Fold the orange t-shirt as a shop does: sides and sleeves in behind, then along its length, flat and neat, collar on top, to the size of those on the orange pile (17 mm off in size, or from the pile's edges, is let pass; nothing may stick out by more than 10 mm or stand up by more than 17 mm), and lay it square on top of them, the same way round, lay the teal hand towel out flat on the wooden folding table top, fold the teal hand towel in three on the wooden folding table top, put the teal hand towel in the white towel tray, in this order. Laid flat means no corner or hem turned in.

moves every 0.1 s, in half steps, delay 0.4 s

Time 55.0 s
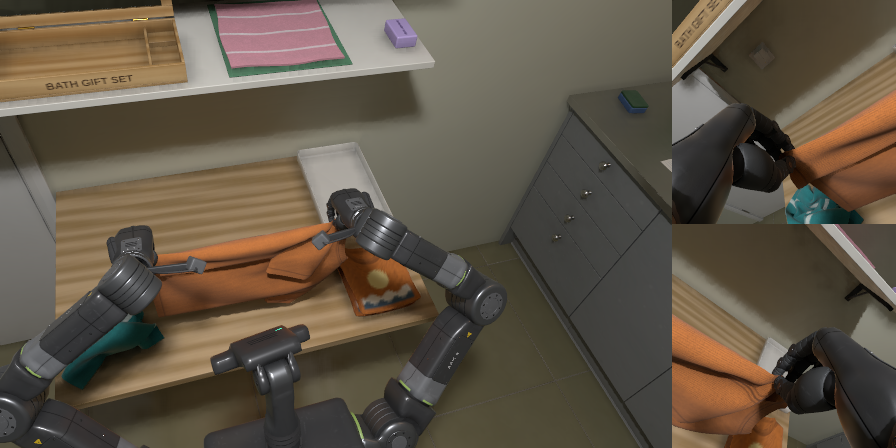C550 R514716430491595529471470591000t517548621i523559625m504555624r488553622l473555609e587727395 L423716400491595529530530409000t517456622i522442625m504446624r488448622l472446609e380725332

hold
hold
hold
hold
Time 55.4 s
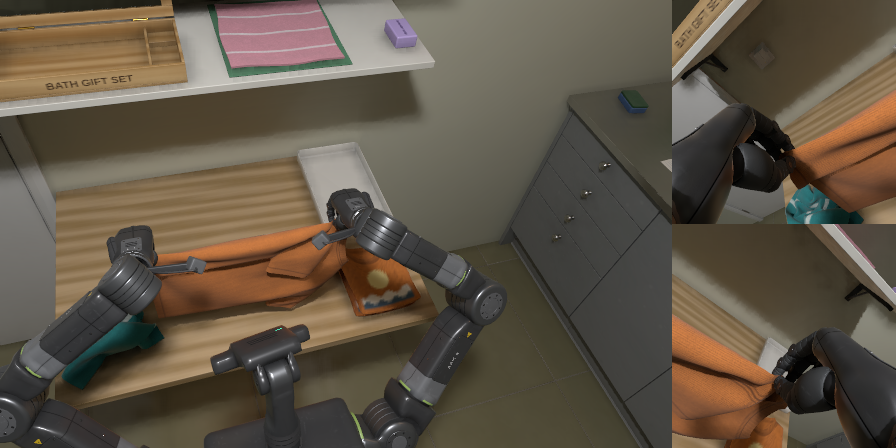C550 R514716430491595529471470591000t517548621i523559625m504555624r488553622l473555609e587727395 L423716400491595529530530409000t517456622i522442625m504446624r488448622l472446609e380725332

hold
hold
hold
hold
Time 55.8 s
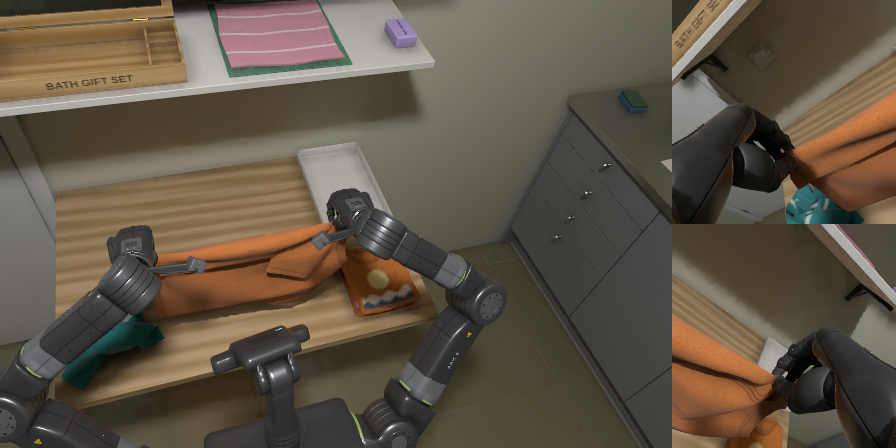C550 R514716430491595529471470591000t517548621i523559625m504555624r488553622l473555609e587727395 L423716400491595529530530409000t517456622i522442625m504446624r488448622l472446609e380725332

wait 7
R499502504 L499502504
R497508513 L497508513
R494514522 L492512520498500500500
R493516524498500500500 L491514523
R491516526 L491514524
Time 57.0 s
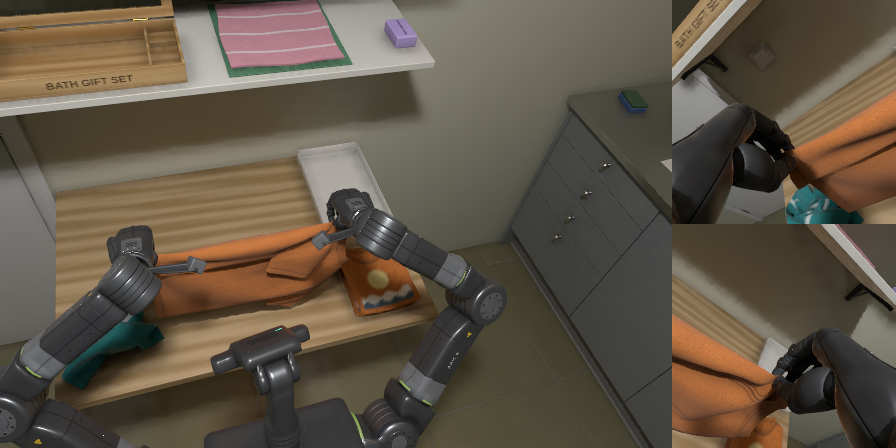C550 R514716430491595529471470591000t517548621i523559625m504555624r488553622l473555609e587727395 L423716400491595529530530409000t517456622i522442625m504446624r488448622l472446609e380725332

R491514526 L491516526
R492516530 L490518529498500500500e498508509
R491518533498500498500 L489518533e498508511
R489520535 L489520535e499510513
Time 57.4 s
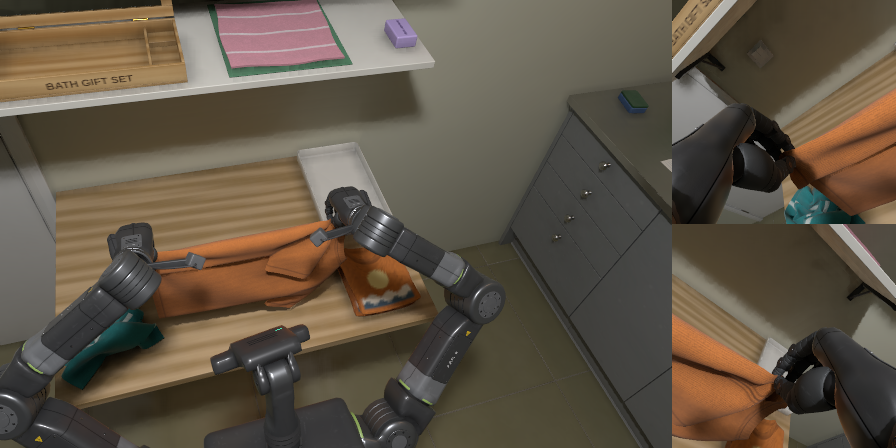C550 R513718433491595529471470591000t517548621i523559625m504555624r488553622l473555609e587728397 L422718403491596528530530409000t517456622i522442625m504446624r488448622l472446609e380727333

R487520536 L490520537500500498500e498512517
R488520537498498500500 L488520537498500498500
R488516539 L488518539498500498500
R488518541496500499500 L486518540496500499500
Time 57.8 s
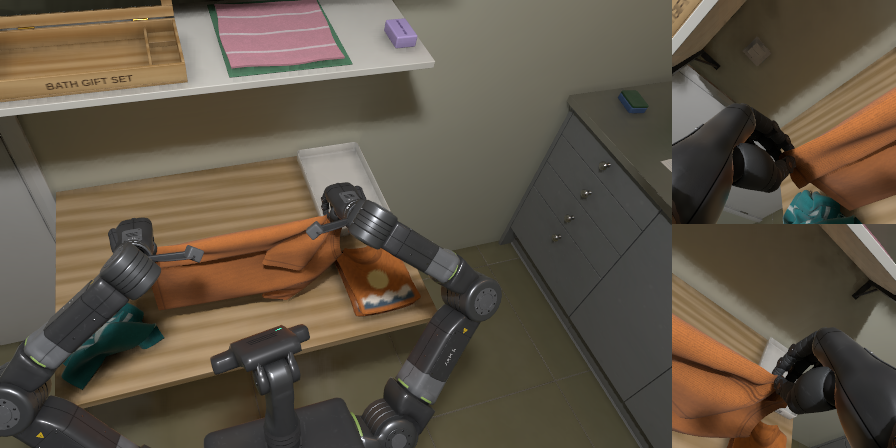C550 R511722440491596527471471591000t517548621i523559625m504555624r488553622l473555609e586730399 L419722410491596527530528409000t517456622i522442625m504446624r488448622l472446609e379728335

R487518542 L487518542
R485516542496500499500 L487516542496500499500
R485516542496500499500 L487516544
R487516542 L487516542496500499500
